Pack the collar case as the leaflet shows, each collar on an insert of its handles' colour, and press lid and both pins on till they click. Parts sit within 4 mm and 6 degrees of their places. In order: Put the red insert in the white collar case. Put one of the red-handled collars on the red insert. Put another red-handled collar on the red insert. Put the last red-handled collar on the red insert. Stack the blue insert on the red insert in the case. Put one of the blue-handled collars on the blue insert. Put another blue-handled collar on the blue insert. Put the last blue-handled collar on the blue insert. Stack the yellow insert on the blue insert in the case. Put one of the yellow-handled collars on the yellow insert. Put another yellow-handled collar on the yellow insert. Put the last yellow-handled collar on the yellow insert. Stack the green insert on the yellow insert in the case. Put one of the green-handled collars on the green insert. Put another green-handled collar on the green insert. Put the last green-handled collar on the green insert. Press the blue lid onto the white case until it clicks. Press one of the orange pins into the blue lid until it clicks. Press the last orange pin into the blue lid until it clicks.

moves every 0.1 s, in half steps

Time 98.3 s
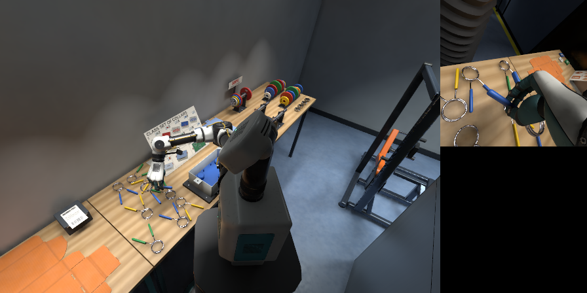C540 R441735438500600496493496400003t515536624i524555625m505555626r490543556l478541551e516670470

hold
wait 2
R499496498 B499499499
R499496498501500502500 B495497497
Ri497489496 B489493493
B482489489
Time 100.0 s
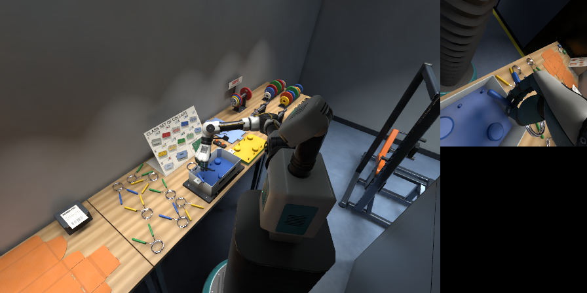C540 R497735475499600497476496403003t515536624i523555626m505555626r490543556l478541551e574669493

B478486486
B483489489
B489493493
hold
hold
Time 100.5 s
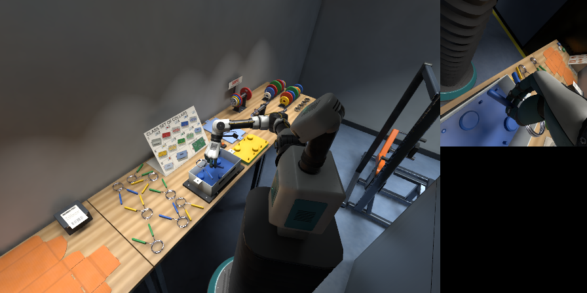C540 R507735480499600497474496404003t515536624i523555626m505555626r490543556l478541551e587670497

hold
R495508496
R498522497
R498548497
R498566497500498500500
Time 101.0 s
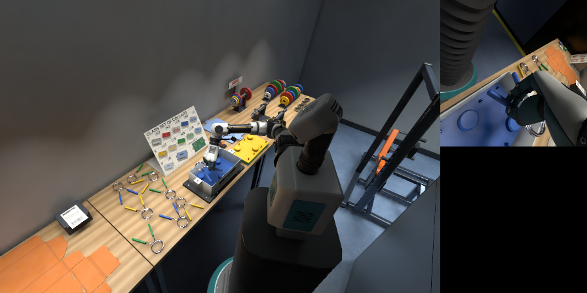C540 R506742479499600497474496404003t515536624i523555626m505555626r490543556l478541551e586678494

R497578495
R497574495
R499560496t501519493
R501542497
R502532499
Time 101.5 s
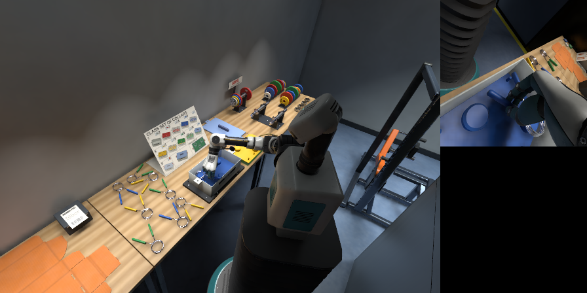C540 R505758479499600496475496403003t515536624i523554626m505555626r490543556l478541551e583696483

R502528499
R500522500
R499516498
hold
hold
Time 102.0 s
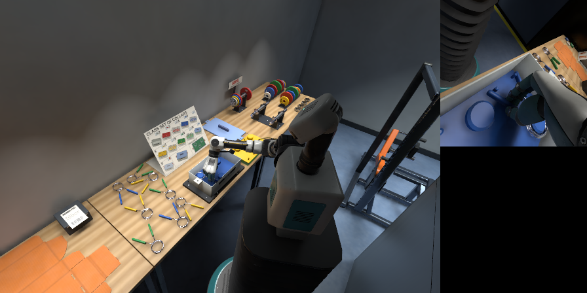C540 R506763479499600496475496403003t515535624i523554626m505554625r490543556l478541551e582700480

hold
Rt500511497i499495498m500495498
R502498499t501500500i500499500m500499500
R503498498t500498500i500502500m500502500
R504498499t500496500i500504500m500504500
R504498499t500494499i501511500m500509499r500499502l500499501
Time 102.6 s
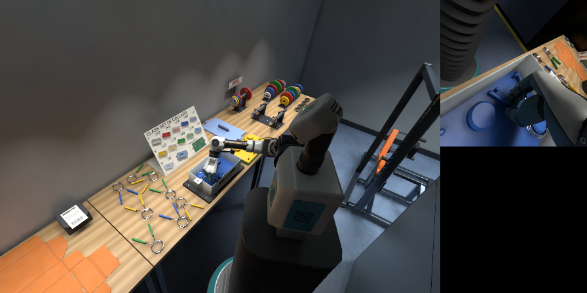C540 R506763479499600497475497403010t515532625i523557626m505557625r490543556l478541551e583699480

R503496501i500509500m500508500r500497503l501497503
R502488499t500498500i500505500m501505500r500498506l501498505
R501474497t500501500r500499504l500499503
R499450498l500500502
R499426498500502500500t500501500r500500502l500500502
